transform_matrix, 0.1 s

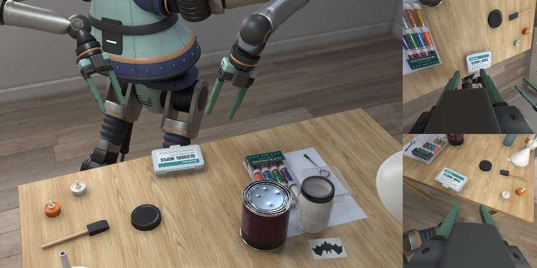R 318 110 141, 32 58 -75, 88 -48 0, 48. L 280 414 184, 20 -28 -94, 54 -77 35, 48. Camera 1160 797 851, -71 -35 -61, -44 90 -1
right matrix: 0.361 0.876 0.320 0.318 0.656 -0.482 0.581 0.110 0.663 0.000 -0.749 0.141; gripper: 0.048
left matrix: 0.821 0.536 0.196 0.280 0.570 -0.770 -0.285 0.414 -0.002 0.346 -0.938 0.184; gripper: 0.048

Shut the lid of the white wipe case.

done
